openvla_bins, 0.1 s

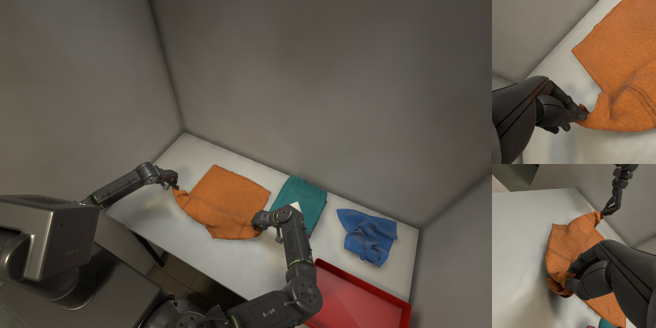R 53 264 1061, -6 60 80, -91 -36 21, 0, tips 13 38 102, 19 48 105, 3 49 106, -11 43 102, -23 45 92. L -330 103 1191, -4 69 72, -49 62 -62, 0, tips 11 -44 103, 20 -36 103, 3 -47 108, -10 -38 102, -23 -40 92. Base. Camera 1069, -1 -62 -78

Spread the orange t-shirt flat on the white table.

128 128 128 128 128 128 0 128 128 128 128 128 128 128 128 128 128 128 128 128 128 128 128 126 126 129 128 128 0 128 128 128 128 128 128 128 128 128 128 128 128 128 128 128 128 128 128
